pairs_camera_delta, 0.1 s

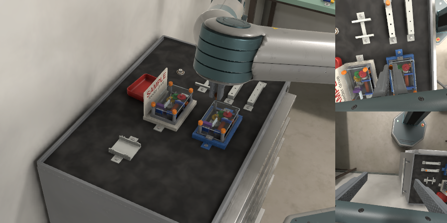R 419 -549 1318, -3 75 66, -53 55 -65, 128. L 133 -50 1251, -3 75 66, 89 32 -32, 10. Base. Camera 858, 3 -75 -66

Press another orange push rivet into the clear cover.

R: position x=+0 y=+0 z=+0 rotation rx=+0.0 ry=+0.0 rz=+0.0 | L: position x=-1 y=+11 z=+9 grip=-10 | base forward=+0 left=+0 turn_left=+0.0
